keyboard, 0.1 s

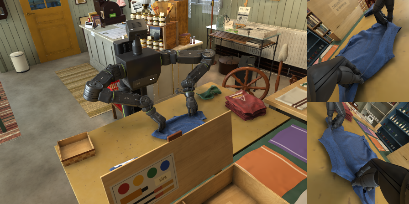R -18 867 1128, 0 100 0, 90 0 -44, 0, tips 15 35 106, 18 46 107, 4 42 105, -11 38 102, -24 39 92. L 174 868 1258, 0 100 0, -13 0 99, 0, tips 13 -35 106, 18 -47 107, 3 -45 106, -10 -39 103, -23 -40 92. Base. Camera 888, -4 52 86, 100 8 0

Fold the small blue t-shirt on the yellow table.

R> d1 r6 s1 L> d1 r6 s1
